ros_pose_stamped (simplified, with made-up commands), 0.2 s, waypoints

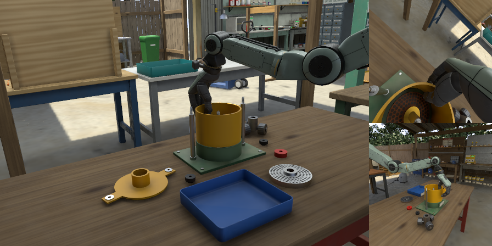R 829 -7 129, -26 8 -96, 92 -27 -27, 16, tips 19 38 149, 27 73 150, 5 73 150, -16 73 146. Camera 217 865 459, 60 -74 -32, -79 -62 -4
pose: {position: {x: 0.8295, y: -0.0067, z: 0.1291}, orientation: {x: -0.794, y: -0.592, z: 0.083, w: 0.110}}
gripper: {position: 0.0159}
thumb: {thumb_x: 0.0195, thumb_y: 0.0377, thumb_z: 0.1485}
index: {index_x: 0.0271, index_y: 0.0725, index_z: 0.1500}
middle: {middle_x: 0.0052, middle_y: 0.0730, middle_z: 0.1497}
ring: {ring_x: -0.0160, ring_y: 0.0726, ring_z: 0.1456}

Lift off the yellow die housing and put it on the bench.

pose: {position: {x: 0.8296, y: -0.0067, z: 0.1230}, orientation: {x: -0.794, y: -0.592, z: 0.082, w: 0.109}}
gripper: {position: 0.0081}
thumb: {thumb_x: 0.0195, thumb_y: 0.0417, thumb_z: 0.1485}
index: {index_x: 0.0271, index_y: 0.0675, index_z: 0.1500}
middle: {middle_x: 0.0052, middle_y: 0.0680, middle_z: 0.1497}
ring: {ring_x: -0.0159, ring_y: 0.0676, ring_z: 0.1456}
